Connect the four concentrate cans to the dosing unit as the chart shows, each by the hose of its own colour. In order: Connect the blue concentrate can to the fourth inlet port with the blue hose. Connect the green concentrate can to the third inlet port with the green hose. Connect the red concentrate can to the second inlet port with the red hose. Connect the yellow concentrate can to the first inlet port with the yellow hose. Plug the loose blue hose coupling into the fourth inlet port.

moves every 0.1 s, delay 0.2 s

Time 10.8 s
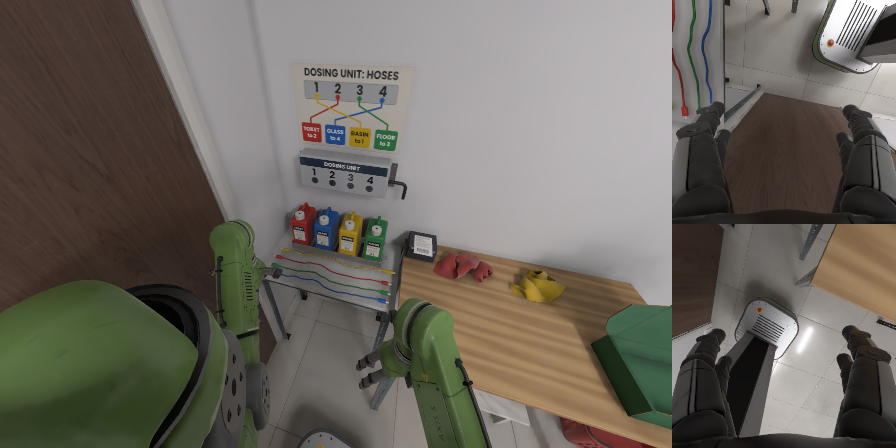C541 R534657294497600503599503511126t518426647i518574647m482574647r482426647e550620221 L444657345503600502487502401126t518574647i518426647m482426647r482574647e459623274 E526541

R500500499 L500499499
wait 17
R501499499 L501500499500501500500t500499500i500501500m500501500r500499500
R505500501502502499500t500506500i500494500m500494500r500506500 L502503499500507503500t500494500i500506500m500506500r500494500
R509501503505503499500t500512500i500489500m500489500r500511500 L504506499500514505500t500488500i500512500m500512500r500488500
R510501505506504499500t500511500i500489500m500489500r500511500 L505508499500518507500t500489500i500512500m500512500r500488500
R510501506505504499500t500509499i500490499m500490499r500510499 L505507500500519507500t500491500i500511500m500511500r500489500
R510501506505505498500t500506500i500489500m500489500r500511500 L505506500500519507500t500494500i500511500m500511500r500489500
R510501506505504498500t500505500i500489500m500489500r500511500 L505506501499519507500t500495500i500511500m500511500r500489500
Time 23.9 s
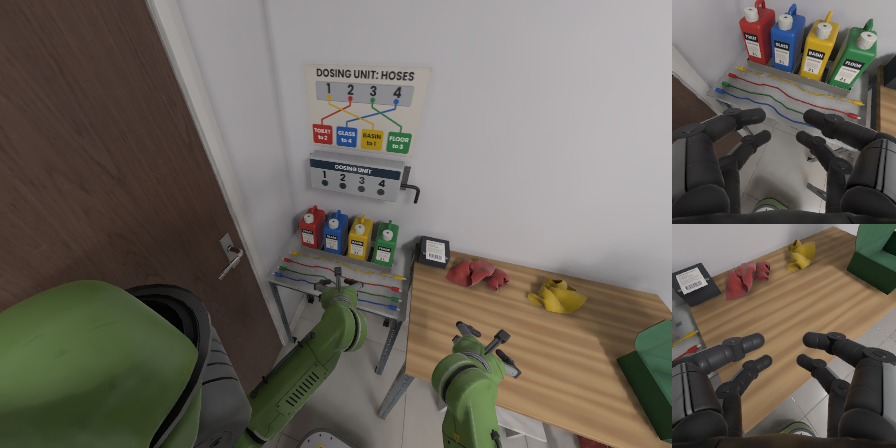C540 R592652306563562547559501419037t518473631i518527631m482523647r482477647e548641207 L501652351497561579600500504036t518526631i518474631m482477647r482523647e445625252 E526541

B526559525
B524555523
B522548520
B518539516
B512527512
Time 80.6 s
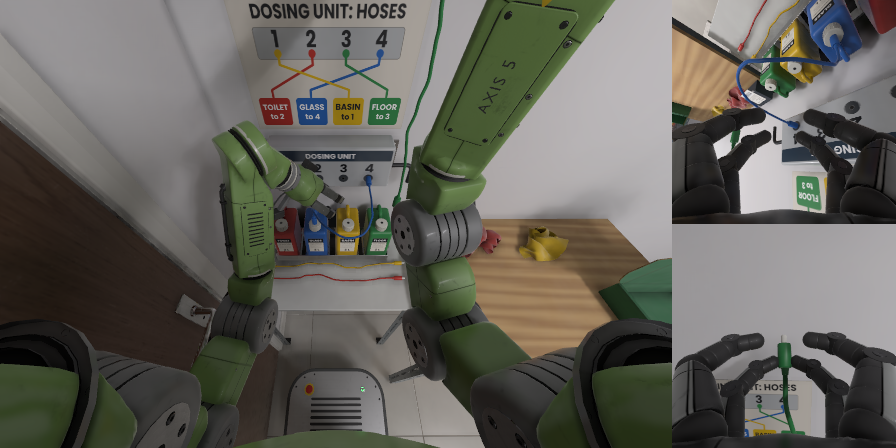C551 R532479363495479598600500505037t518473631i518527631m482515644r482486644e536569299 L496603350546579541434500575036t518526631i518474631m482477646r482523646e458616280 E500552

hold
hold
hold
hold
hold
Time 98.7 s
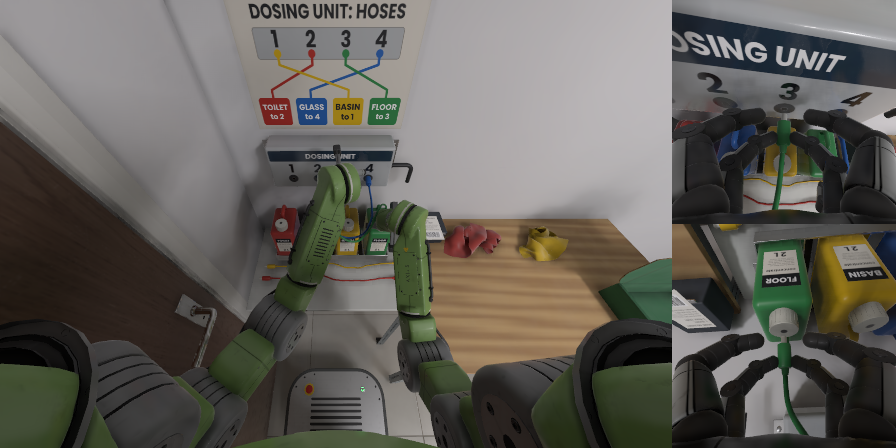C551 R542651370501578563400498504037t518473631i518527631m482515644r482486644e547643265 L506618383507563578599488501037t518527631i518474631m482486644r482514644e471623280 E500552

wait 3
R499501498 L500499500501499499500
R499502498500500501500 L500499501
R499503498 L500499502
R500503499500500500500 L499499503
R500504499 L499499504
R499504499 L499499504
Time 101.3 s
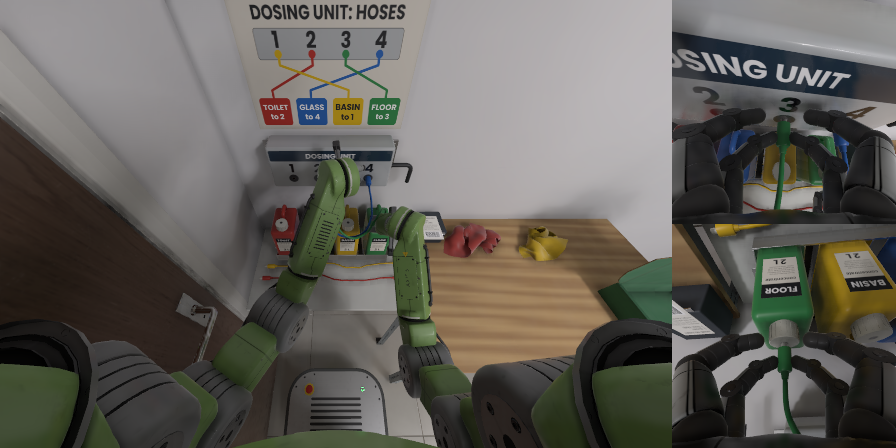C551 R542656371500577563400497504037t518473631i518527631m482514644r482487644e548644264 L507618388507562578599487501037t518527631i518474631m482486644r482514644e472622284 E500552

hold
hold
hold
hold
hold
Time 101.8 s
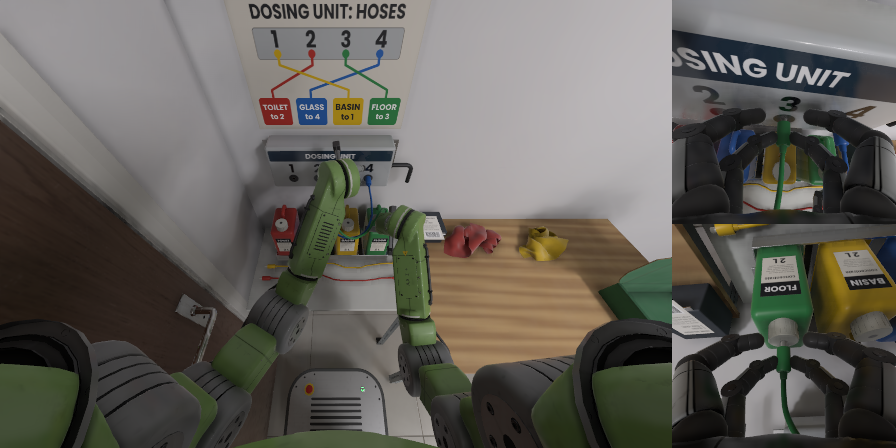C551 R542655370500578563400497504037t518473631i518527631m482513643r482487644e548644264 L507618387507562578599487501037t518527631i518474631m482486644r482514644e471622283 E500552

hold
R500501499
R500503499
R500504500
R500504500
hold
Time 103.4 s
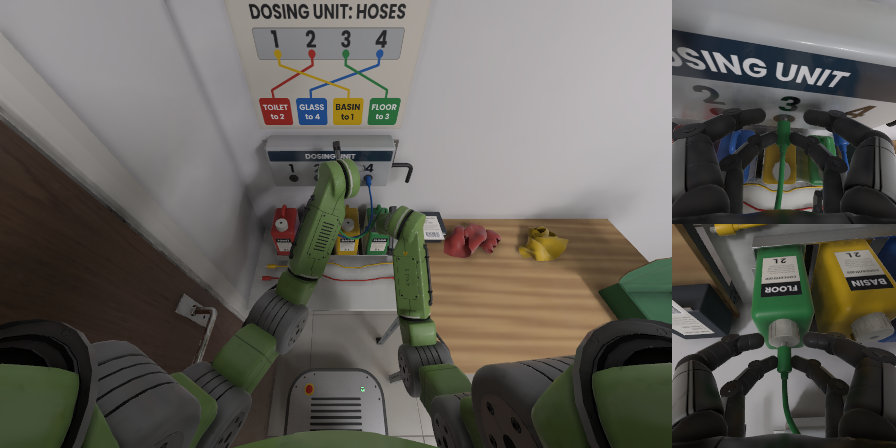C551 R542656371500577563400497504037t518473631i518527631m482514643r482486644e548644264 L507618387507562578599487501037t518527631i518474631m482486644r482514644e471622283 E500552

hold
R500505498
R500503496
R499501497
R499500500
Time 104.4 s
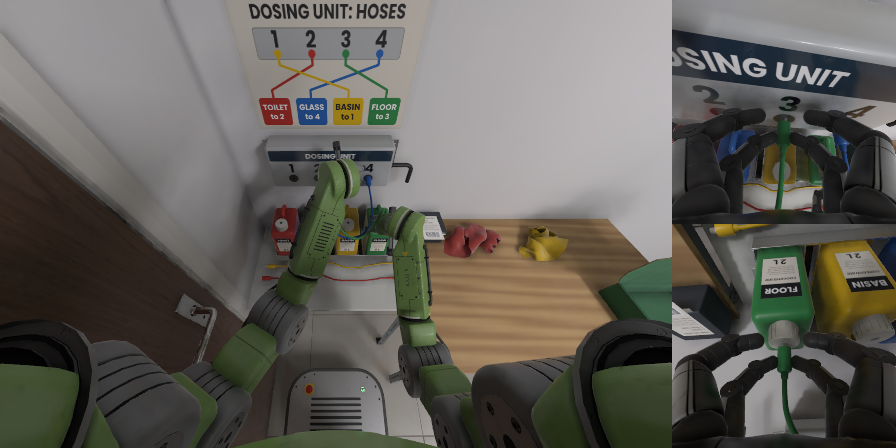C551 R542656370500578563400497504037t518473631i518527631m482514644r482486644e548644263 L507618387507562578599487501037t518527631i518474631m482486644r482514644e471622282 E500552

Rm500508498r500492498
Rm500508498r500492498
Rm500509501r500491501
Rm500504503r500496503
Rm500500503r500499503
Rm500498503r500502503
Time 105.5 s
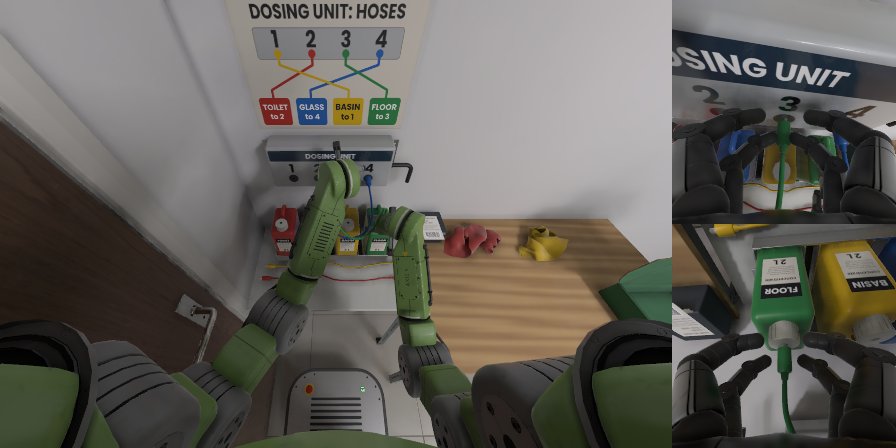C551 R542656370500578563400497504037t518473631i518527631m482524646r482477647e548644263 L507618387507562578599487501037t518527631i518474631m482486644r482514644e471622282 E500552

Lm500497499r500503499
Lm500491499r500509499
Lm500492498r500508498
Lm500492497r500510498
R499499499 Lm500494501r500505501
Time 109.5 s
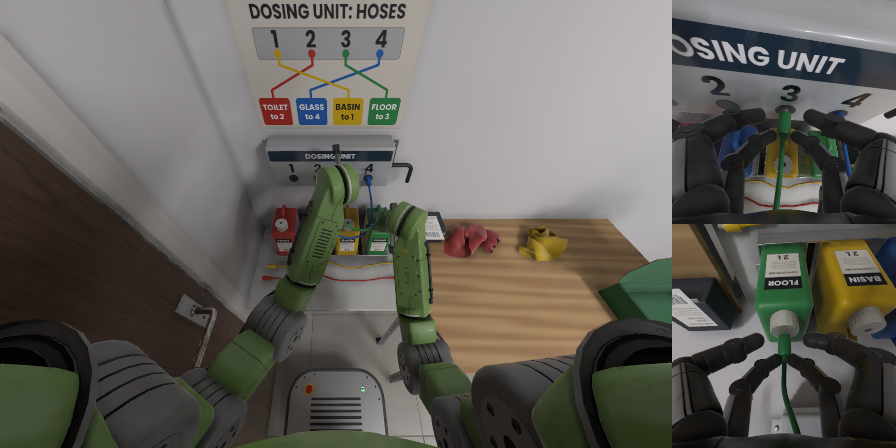C551 R542651369501578563400500502037t518473631i518527631m482510648r482490648e547643265 L506617384507562578599488500036t518526631i518474631m482485648r482515648e470623280 E500552

hold
hold
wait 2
R499503502 L501502502
R499506503 L502504504
R499509503 L502504506
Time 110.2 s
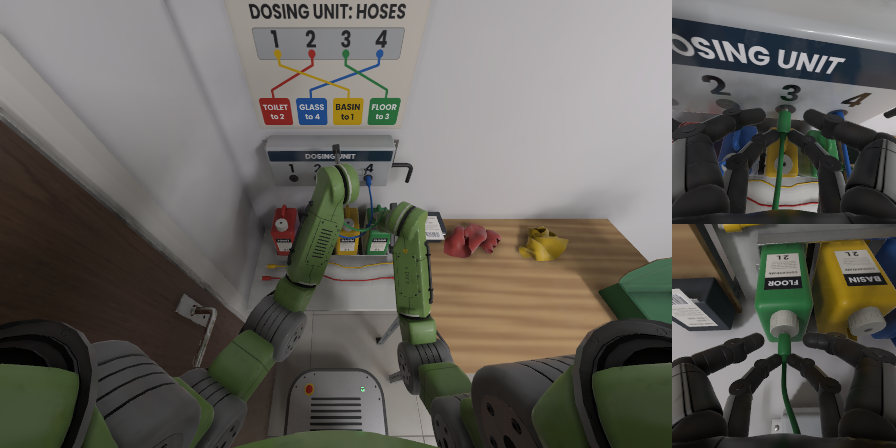C551 R542651369502578563400500502037t518473631i518527631m482510648r482490648e547643265 L506617384507562578599488500036t518526631i518474631m482487649r482512648e470623280 E500552

R499512502m500496498r500503497 L501502509
R499517502m500495497r500505496 L500501511
R500522502m500493496r500507495 L500501512
R500524503m500492496r500511495 L500503514
R500522505m500490497r500514496 L500504516
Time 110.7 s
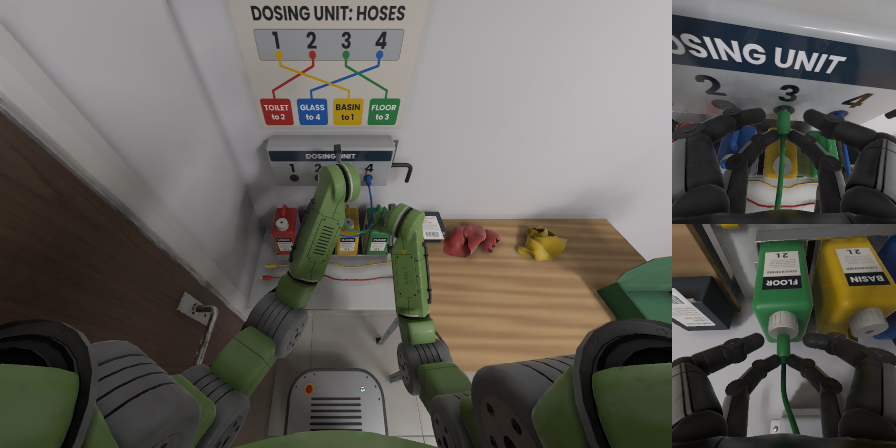C551 R542653372502576565400500502037t518473631i518527631m482510646r482489646e548644267 L507619386507562578599488500036t518526631i518474631m482487648r482512648e471623283 E500552

Rm500489498r500511499
R500520502 L500503512
R500521499 L500502512
R500520498 L500500511
R500512499 L500501506
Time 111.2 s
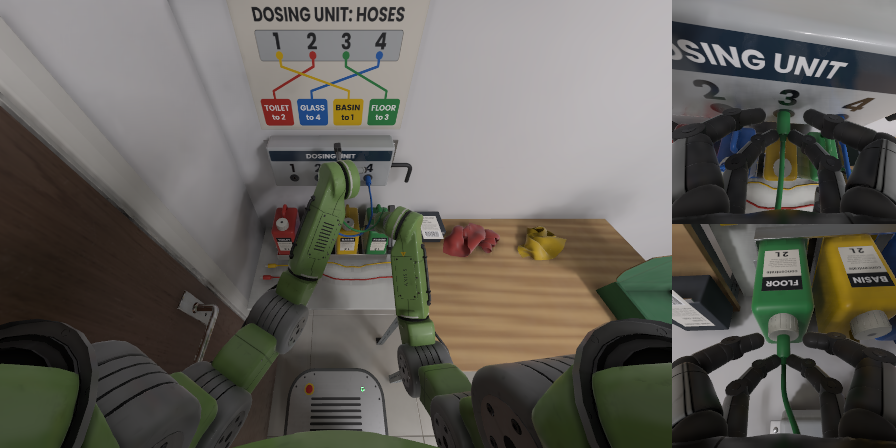C551 R542654373502575566400500502037t518473631i518527631m482510647r482489647e548644267 L507618389508562578599488500036t518526631i518474631m482487648r482512648e472622286 E500552

R500504501 L500502501
R500502502 L500502501
R500503501
Rm500497499r500505498
Rm500496498r500508497
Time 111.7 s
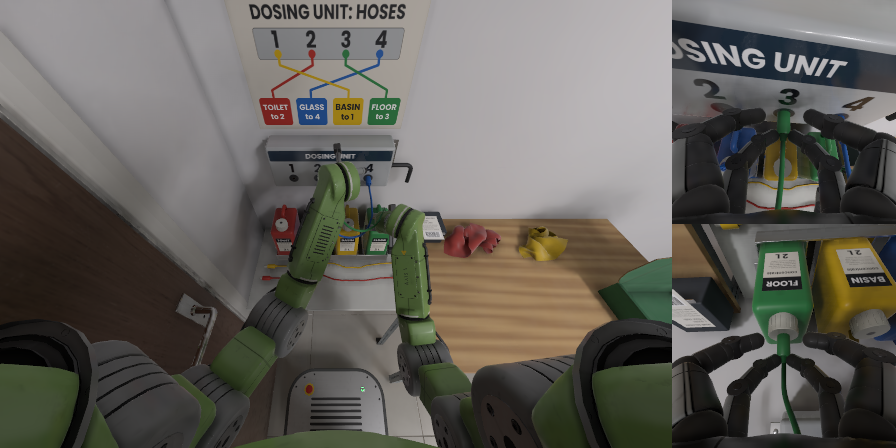C551 R542653371502577564400500502037t518473631i518527631m482510647r482489648e547644265 L507618386507562578599488500036t518526631i518474631m482487648r482512648e471623282 E500552

Rm500494497r500510496
R500502500m500492496r500513495 L500501500
R500500500m500490496r500515494 L500501498
R500498500m500488495r500517493 L500501496
R499496500 L500501495
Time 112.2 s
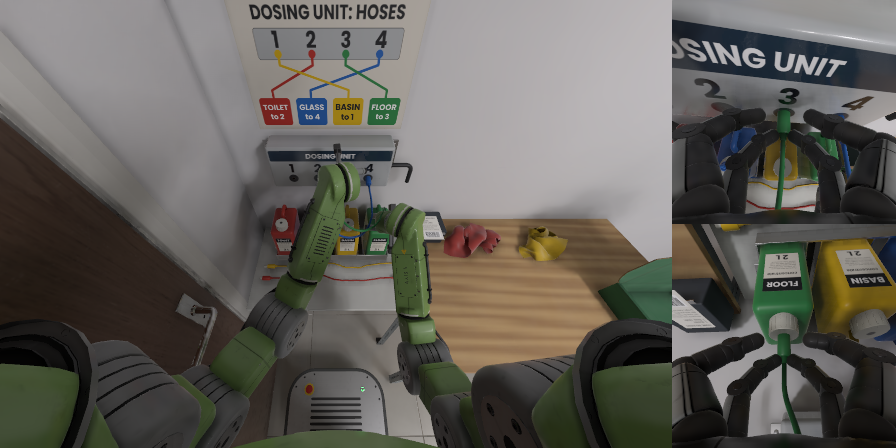C551 R542653371502577563400500502037t518473631i518527631m482511647r482490647e547643265 L507618385507562578599488500036t518526631i518474631m482487649r482512648e471623281 E500552

L500500496r500493498
hold
R499497499
hold
Rm500510500r500490500
Rm500509499r500491499
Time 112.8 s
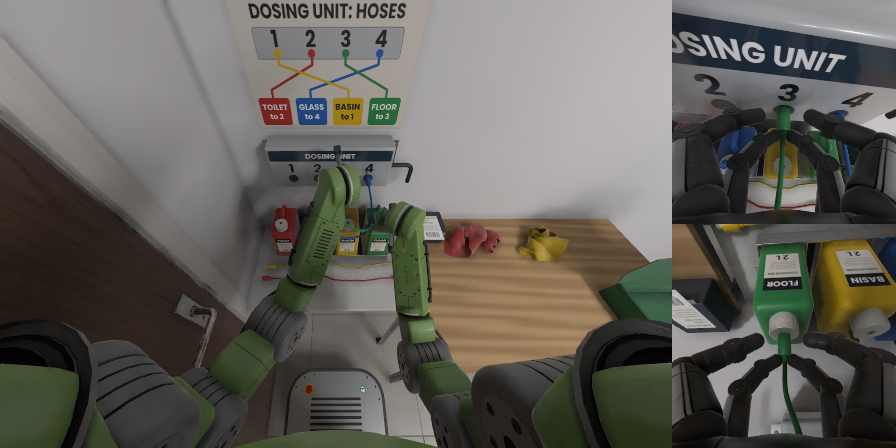C551 R542652370502578562400500502037t518473631i518527631m482511647r482490647e547643265 L507619384507562578599488500036t518526631i518474631m482489648r482510648e471624279 E500552

Rm500509498r500491498
Rm500510500r500489500
Rm500506501r500493501
Rm500503501r500496501
hold
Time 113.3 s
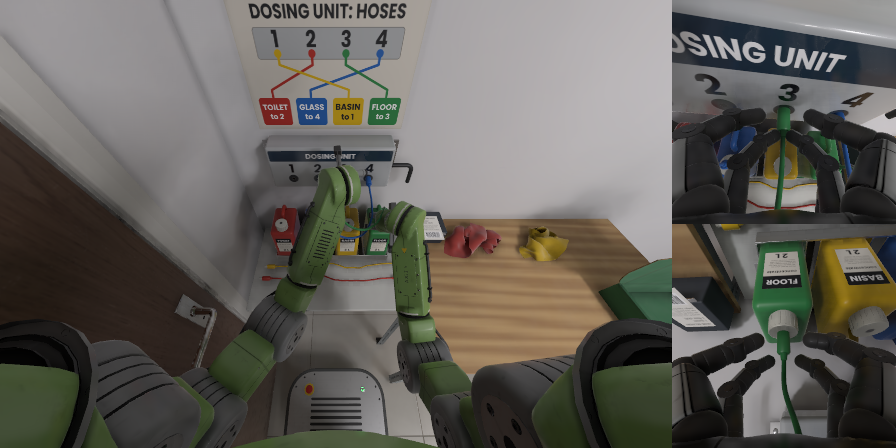C551 R542652370502578563400500502037t518473631i518527631m482522646r482479646e547643265 L507619384507562579599488500036t518526631i518474631m482489648r482510648e471624279 E500552

Rm500499500
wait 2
Lm500489500r500510500
Lm500491499r500509499
Lm500491498r500509498
Lm500492499r500510499
Lm500495500r500506500
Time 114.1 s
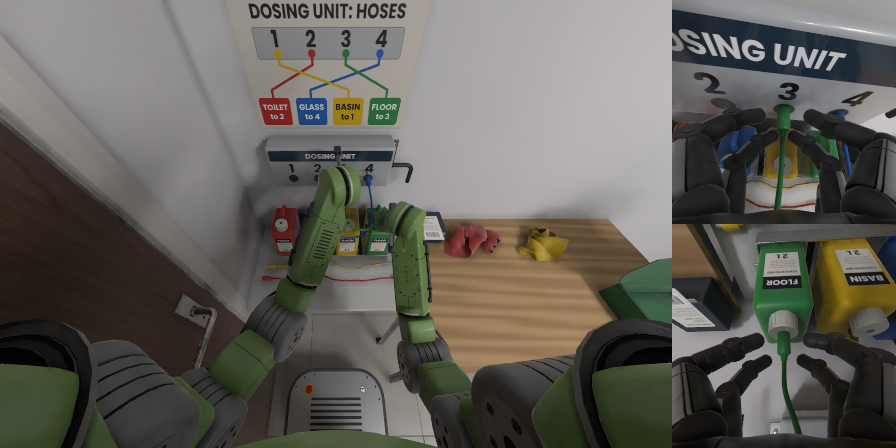C551 R542652370502578563400500502037t518473631i518527631m482523647r482477647e547643265 L507619384507562578599488500036t518526631i518474631m482484648r482515648e471624279 E500552

Lm500497500
hold
hold
hold
R500493489501500500500 L499493493
R500485480503500500500 L498487487
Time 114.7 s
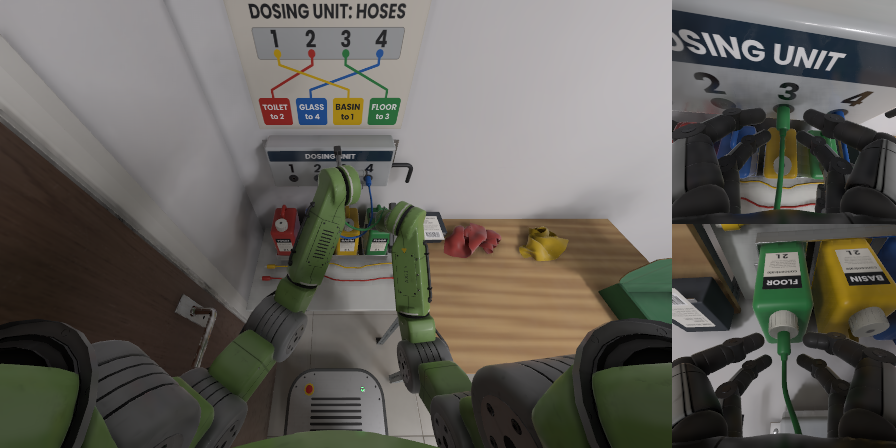C551 R542652370502578563400500502037t518473631i518527631m482523647r482477647e547643265 L507619384507562578599488500036t518526631i518474631m482477647r482523647e471624279 E500552

R499474472505500500500 L498482481
R499466470508500500500 L498480477
R499460470510500500500 L498480477
R499457473511500500500 L497482479
R499459478511500499500 L498485481
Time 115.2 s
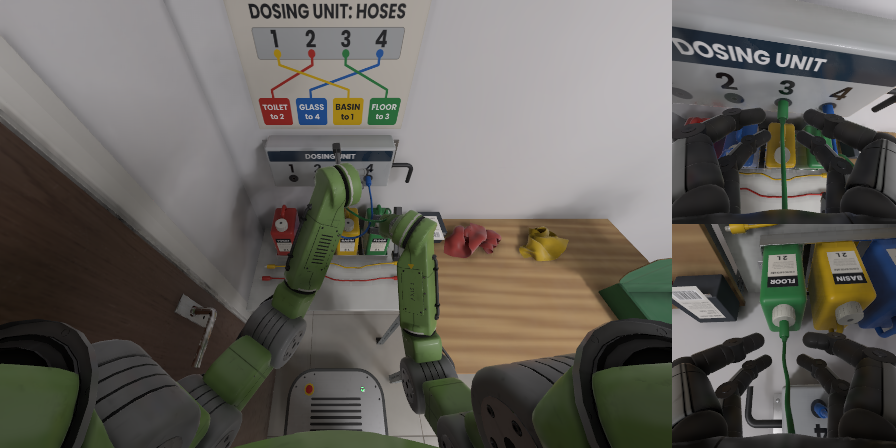C551 R542641359501572569400500502037t518473631i518527631m482523647r482477647e548644257 L506611376508561579599488500036t518526631i518474631m482477647r482523647e470623277 E500552

R499464482510500499500 L499488484
R499477489506500500500 L499492490
hold
hold
hold
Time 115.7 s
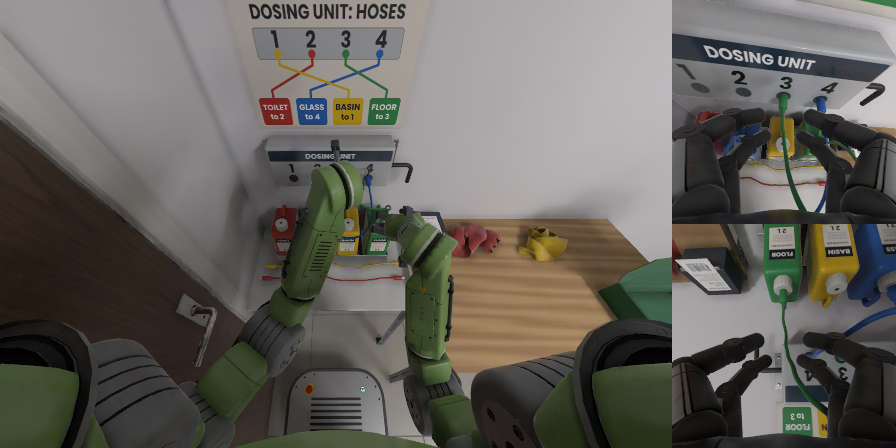C551 R541624351502561580400500502037t518473631i518527631m482523647r482477647e548643251 L505605369507561579599488500036t518526631i518474631m482477647r482523647e470621274 E500552

hold
hold
R508492503501500493500 L491498496501498499500
R516484508501501485500 L483498494502495499500
R520480510500501481500 L477499493502493498500
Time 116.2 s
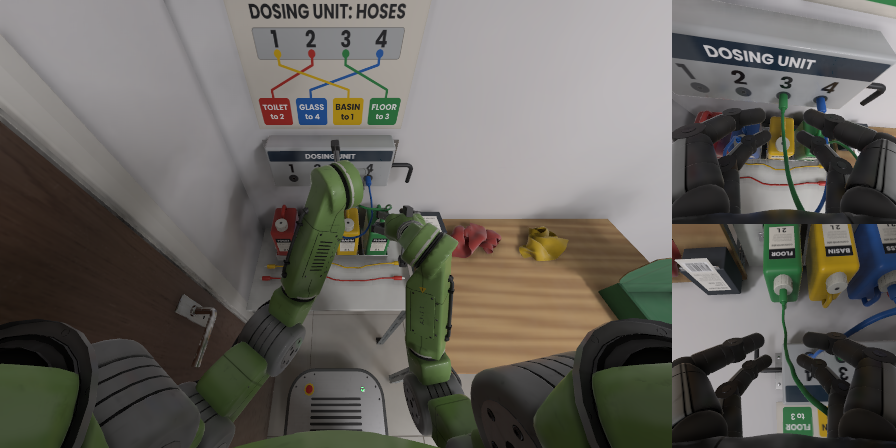C551 R542624351502561580400500502037t518473631i518527631m482523647r482477647e548643250 L505606369507562578599488500036t518526631i518474631m482477647r482523647e470621274 E500552

R521481508499502481500 L474500493502492498500
R522481506498502480500 L473501492502491498500
R521483503497502480500 L472502491502490498500
R519486500495502481500 L471504490501489498500
R517490497494501481500 L470506490501489498500
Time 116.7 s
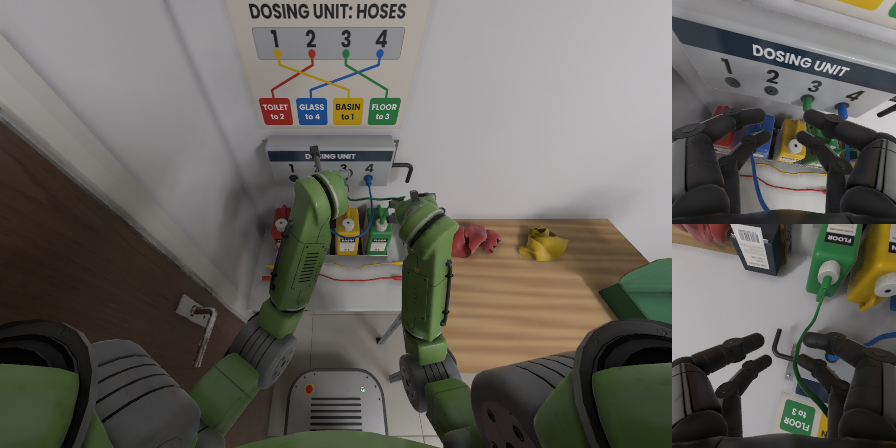C551 R553614356523558578406533504037t518473631i518527631m482523647r482477647e547639259 L493606366499559581598484513036t518526631i518474631m482477647r482523647e466624269 E500552

R515495495492501482500 L470508490501489498500
R514500493491500482500 L470511491500488498500
R511505491489499483500 L470513491499488498500
R509511489488499484500 L471516491499488498500
R507517487487498485500 L472518491499488498500
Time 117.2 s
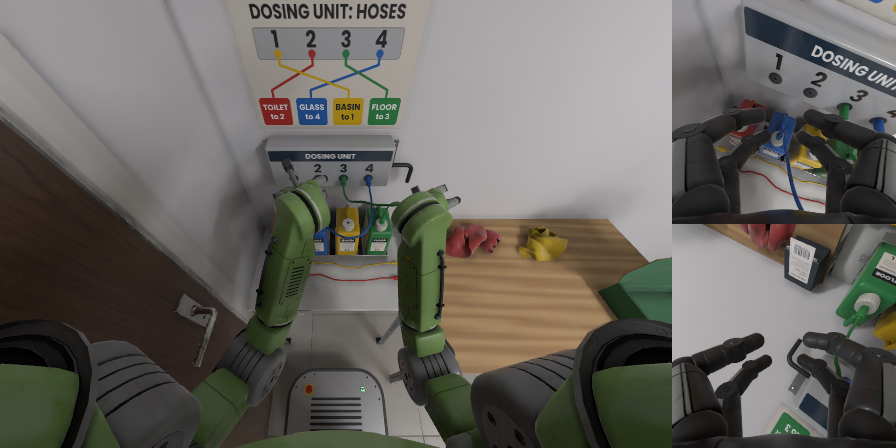C551 R562612354543557570421562497037t518473631i518527631m482523647r482477647e546635262 L477610361486558580593480531036t518526631i518474631m482477647r482523647e461628264 E500552

R506522485487497486500 L473519492498488498500
R504525484486496487500 L473520492498488499500
R503528483486496488500 L474522491497488499500
R502529482485496488500 L474523491497488499500
R501530482485495488500 L474523490497488499500
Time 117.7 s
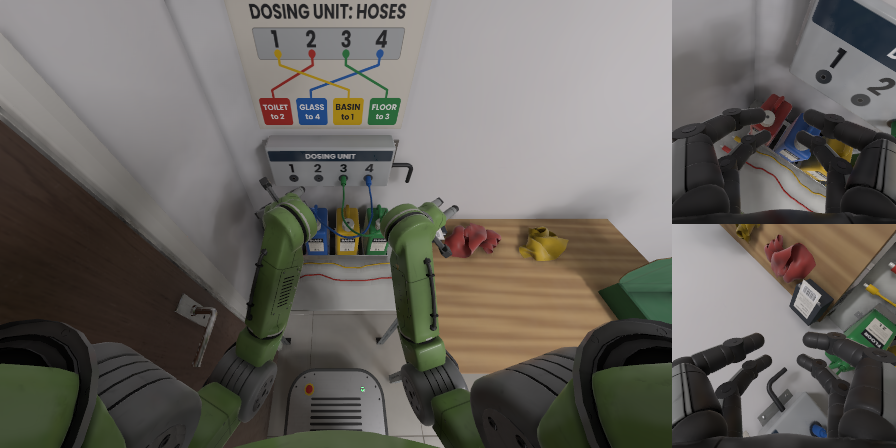C551 R566622347554560559440576477037t518473631i518527631m482523647r482477647e547635255 L463620358472561574584478550036t518526631i518474631m482477647r482523647e457631258 E500552

R500531482485495488500 L474524490498488499500
R499532482485495488500 L475526489498488499500
R496532483485495488500 L475527488498487499500
R495532483485495488500 L474528486497487499500
R494534482486494488500 L474530485497487499500
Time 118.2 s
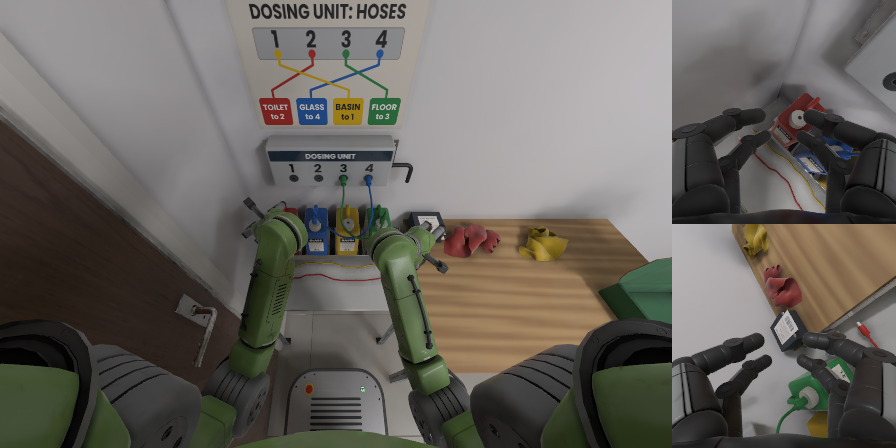C551 R566638338563562547460578452037t518473631i518527631m482523647r482477647e549637245 L449633353459565564571479567036t518526631i518474631m482477647r482523647e454634253 E500552

R493535482486494487500 L474532484498487499500
R492536482487494487500 L475533483498487499500
R492538482487494486500 L475536481498486499500
R492539484487493487500 L477539482497486499500
R492539487487493487500 L480542484497486499500
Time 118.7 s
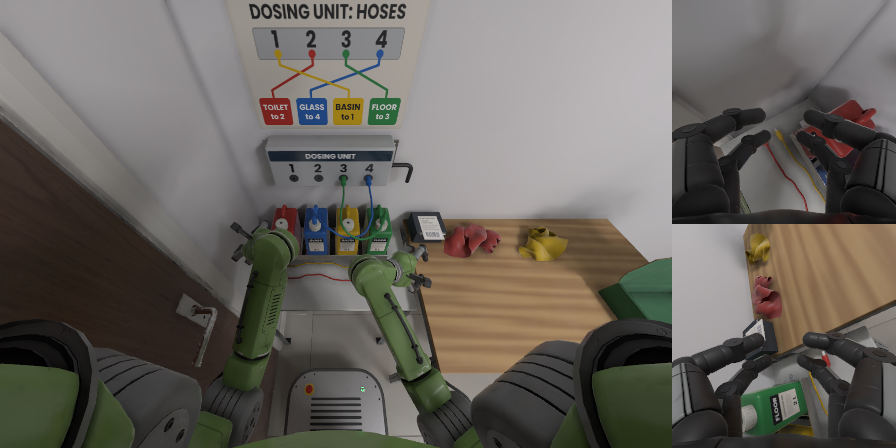C551 R563656329572557540483570430037t518473631i518527631m482523647r482477647e552638239 L435649345447568550553480582036t518526631i518474631m482477647r482523647e451638246 E500552

R493539493486494488500 L485544489496485499500
R495539500484496489500 L490547493495484499500
R496538507483497492500 L495546499495484500500
R497536512482498494500 L500545503494485501500
R499533518481500497500 L504541506494485502500
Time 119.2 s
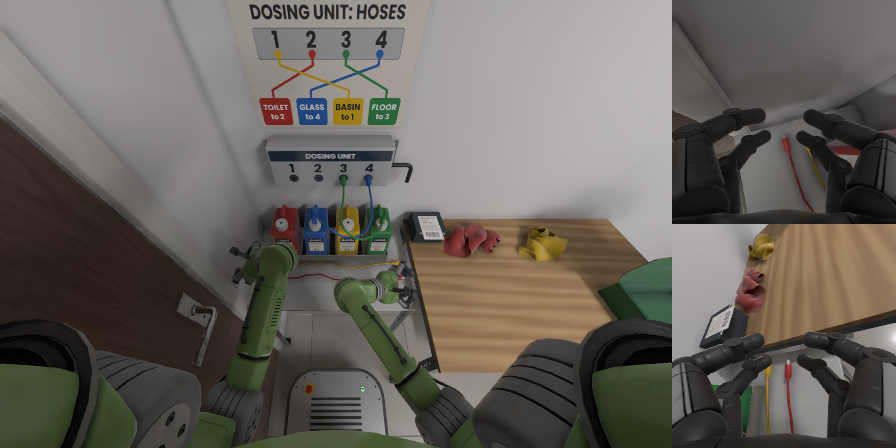C551 R560676326580549533504551414037t518473631i518527631m482523647r482477647e553640240 L427672339437572530529486595036t518526631i518474631m482477647r482523647e451641245 E500552

R501528521480501499500 L507537508494485503500
R504523525480502501500 L511530510495486504500
R506518527481503503500 L513523510495488505500
R510511528483504505500 L515516510496489506500
R511506525485504506500 L515510508497490506500
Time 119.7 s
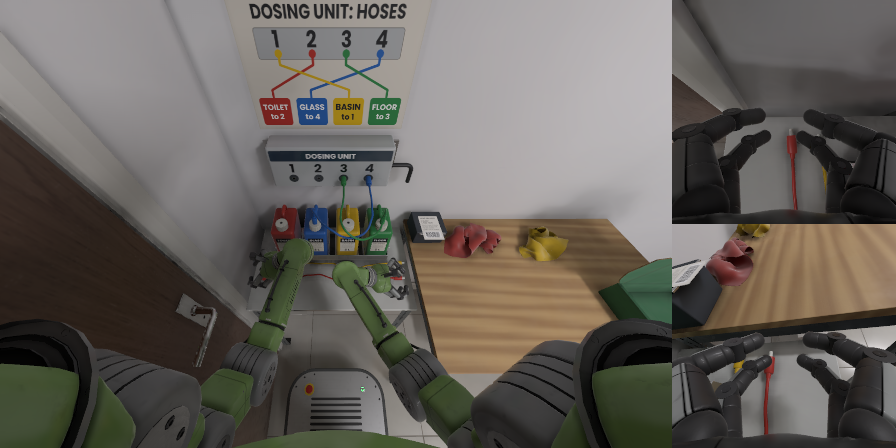C551 R560692335583554514504518402037t518473631i518527631m482523647r482477647e543641257 L430691342428569505503496600036t518526631i518474631m482477647r482523647e455642262 E500552

R508502515491502504500 L510503505499494504500
R503500505
R501499498500500501500 L501499498
L500499497500500499500
hold
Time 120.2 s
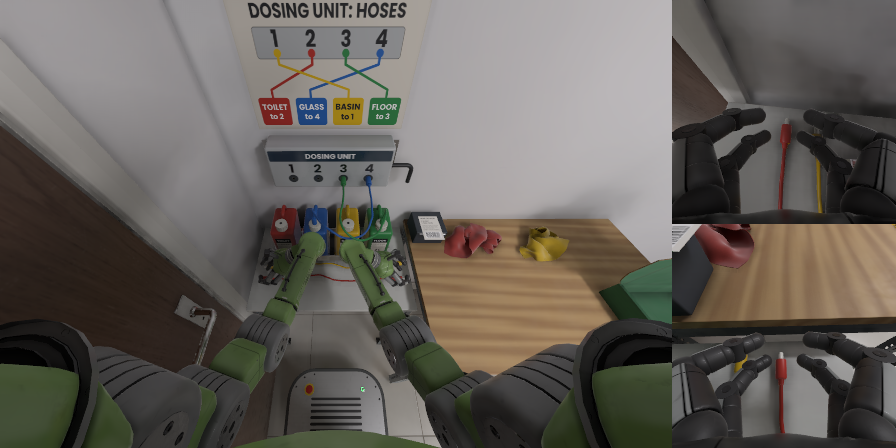C551 R564695343580560499499500400037t518473631i518527631m482523647r482477647e539637273 L434695344423564494492500600036t518526631i518474631m482477647r482523647e460639275 E500552

hold
hold
R500501500 L500500500
R499501500 L501500500
hold
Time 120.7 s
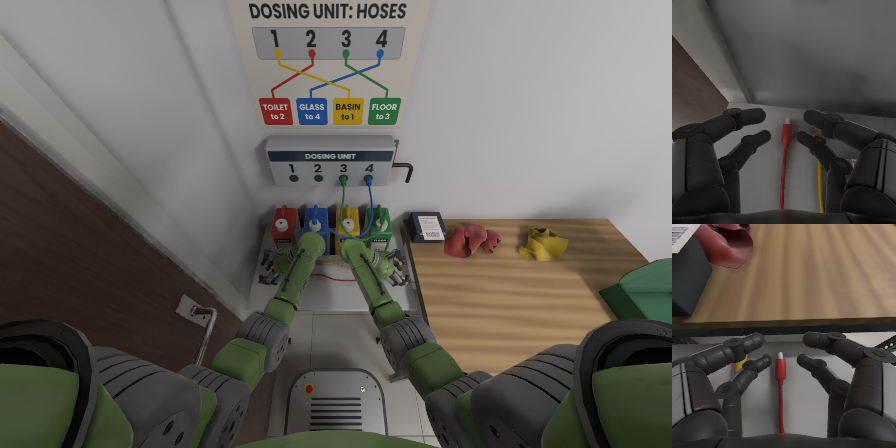C551 R564695343580560499499500400037t518473631i518527631m482523647r482477647e539637273 L434695344424564494492500600036t518526631i518474631m482477647r482523647e460639275 E500552

hold
hold
R497508502500499500500 L496509501500504500500
R493517505 L493517503500507499500
R493520504 L494521502500506499500
R496518502 L497518501
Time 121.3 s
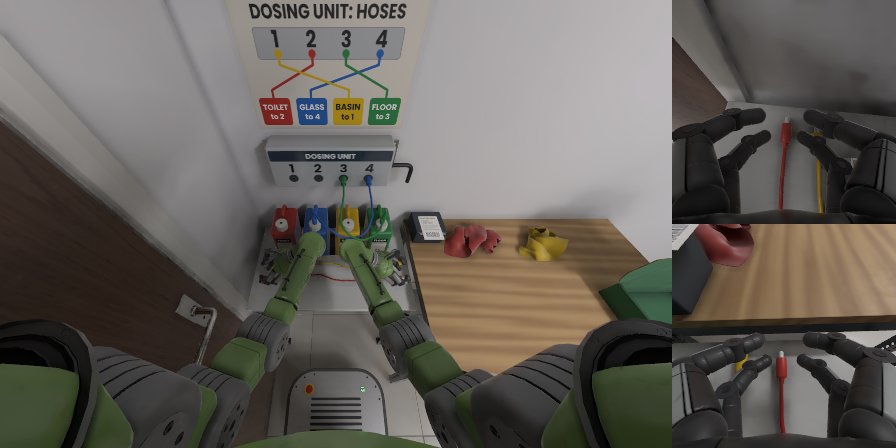C551 R563696344580560500500500400037t518473631i518527631m482523647r482477647e538638274 L434697345424564495494500600036t518526631i518474631m482477647r482523647e460639276 E500552

R499515500 L499514500
R500511500 L500510499501501500500
R500506499 L500506498
R500502498500500501500
hold
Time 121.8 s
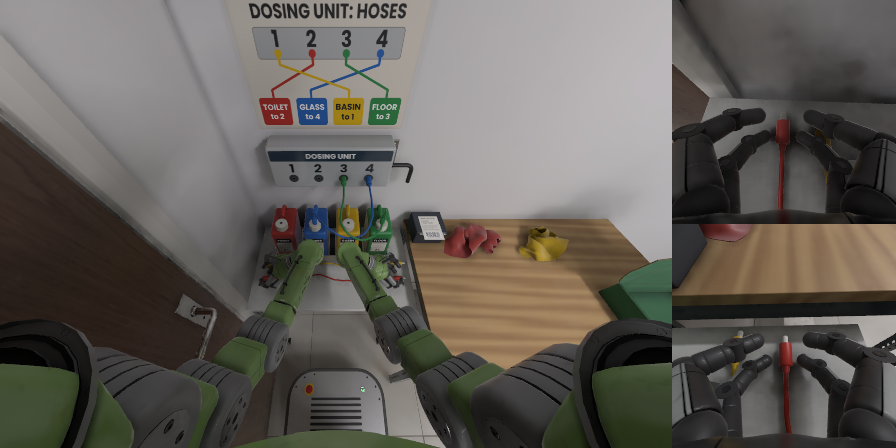C551 R561705345580560500500500400037t518473631i518527631m482523647r482477647e536638279 L432705346424565499499500600036t518526631i518474631m482477647r482523647e460641275 E500552

Lr500499499
hold
hold
R501499499 Lm500501500
R501498498 L500498499r500501501
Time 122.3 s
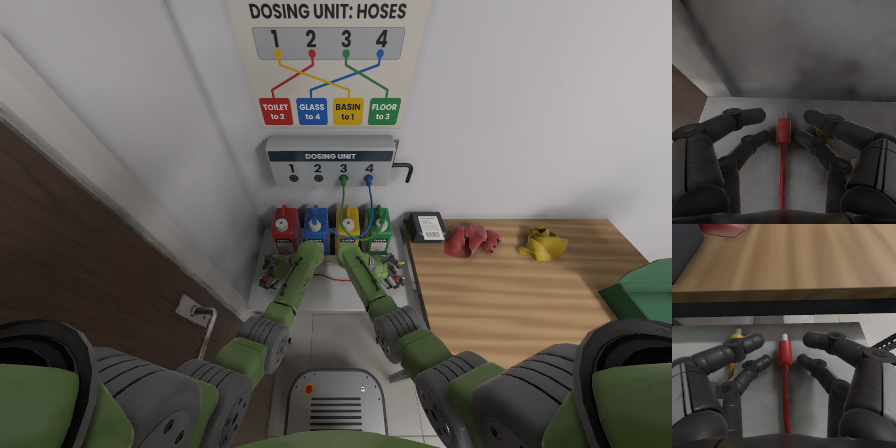C551 R561706345580561500500500400037t518473631i518527631m482523647r482477647e536638279 L432706346424565500500500600036t518526631i518474631m482477647r482522646e460641275 E500552

Lm500502499
Lm500501500
hold
Lm500499500
Lm500514498r500487499
Lm500519493r500481493
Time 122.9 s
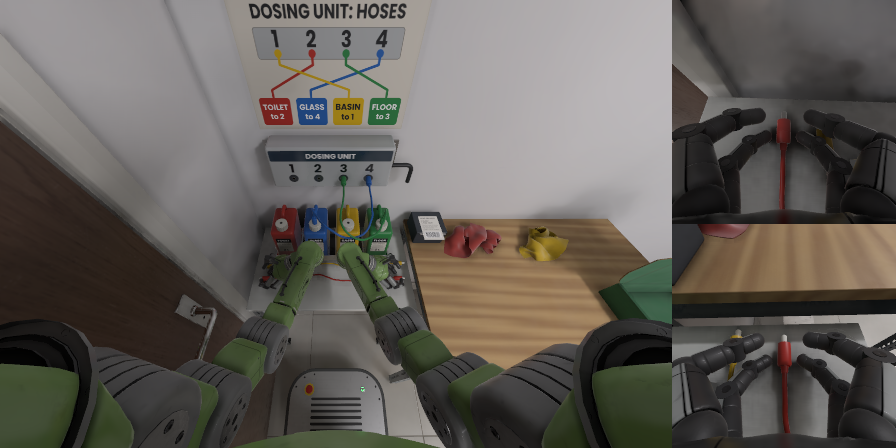C551 R562706345580561500500500400037t518473631i518527631m482523647r482477647e537638278 L432706346424565500500500600037t518527631i518474631m482478647r482523647e460641275 E500552

Lm500519493r500481493
Lm500518492r500482492
Lm500518491r500482492
hold
hold
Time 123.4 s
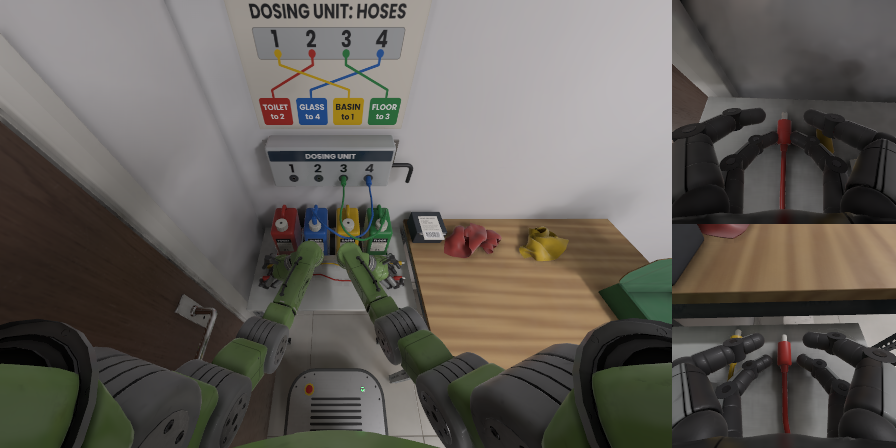C551 R562706345580561500500500400037t518473631i518527631m482523647r482477647e537638278 L432706346424565500500500600036t518526631i518474631m482487645r482515645e460641275 E500552

Lm500517492
hold
hold
Rm500492500r500509500
Rm500481493r500519493
Rm500481493r500519493
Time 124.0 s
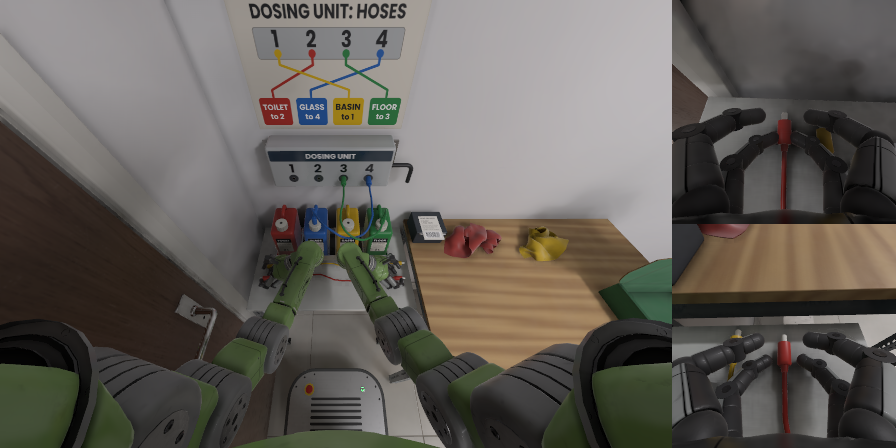C551 R562706345580561500500500400037t518473631i518527631m482523647r482477647e537638278 L432706346424565500500500600037t518527631i518474631m482487644r482515645e460641275 E500552

Rm500482492r500518492
Rm500482492r500518492
hold
hold
hold
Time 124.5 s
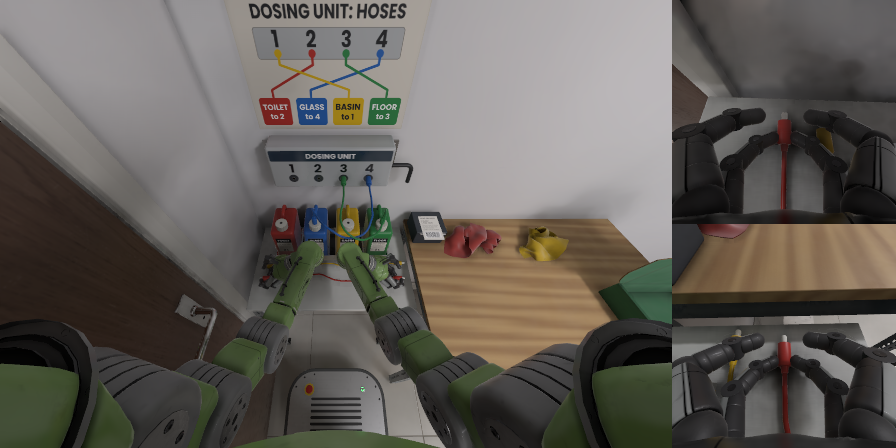C551 R562706345580561500500500400037t518473631i518527631m482514645r482486645e537638278 L432706346424565500500500600037t518527631i518474631m482487644r482515645e460641275 E500552

hold
R500505499 L500505499
R500510499 L501510499
R500509498 L501510498
R499506498 L500507498
R496494497499498499500 L499494497500497496500
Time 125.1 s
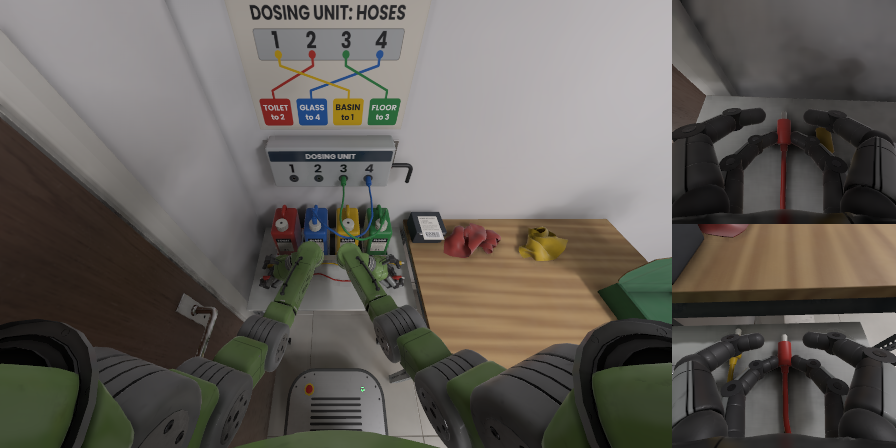C551 R561707347580560501500501400037t518473631i518527631m482514644r482486644e536638281 L432707347424565501500499600037t518527631i518474631m482487644r482515645e460641277 E500552

R491482495499496498500 L497481496502495492500
R487477494501493497500 L496477495505492488500
R484481490502493497500 L497482492507491486500
R484488487502492497500 L498488491508491485500
R485491488501492497500 L499490494509492485500
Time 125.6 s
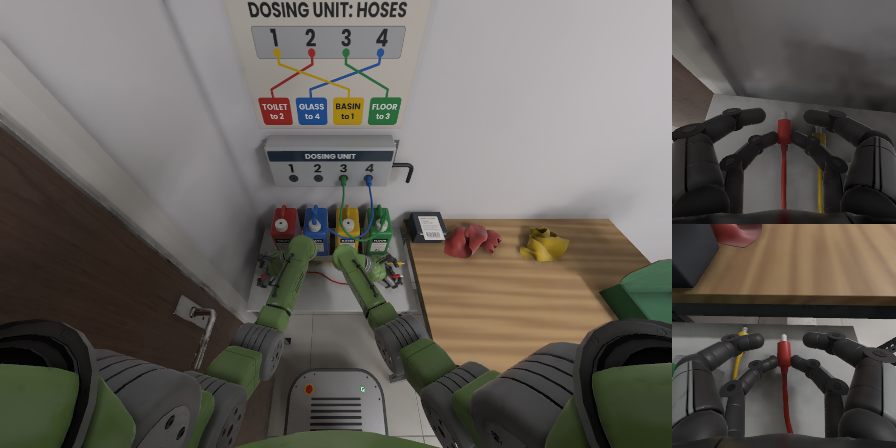C551 R558701343581559506507501400037t518473631i518527631m482514644r482486645e536638273 L432701344433574498491495600037t518527631i518474631m482487644r482515645e457641271 E500552

R486493489501493496500 L500491497509492485500
R485493490501493496500 L501490497509492485500
R485494489502492497500 L502488497509493485500
R486494487502492497500 L503485496509493485500
R486493484502491496500 L504482496510493485500
